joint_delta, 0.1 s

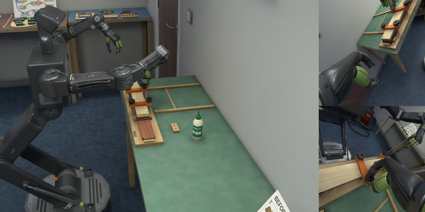R joints 94 11 -85 56 126 -94 -83, 495 -1 108, 0 -2 -100, -66 75 -2, 24, tips 14 27 124, 24 66 125, 7 65 124, -10 43 56, -22 42 51. L joints 144 99 -118 107 105 -82 -22, 370 437 151, 0 0 -100, -82 58 0, 37, tips 15 -21 124, 23 -73 125, 6 -73 125, -10 -40 66, -22 -39 60. Torso joints 340. Base. Camera 235 -1685 916, 17 86 -48, 98 -20 0

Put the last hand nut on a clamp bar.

R499501500503501501501485t503521494i499490497m499493497r500500500l501500500 L500501500501500499500499t500500500i500500500m500500500r500500500l500500500 B500500500
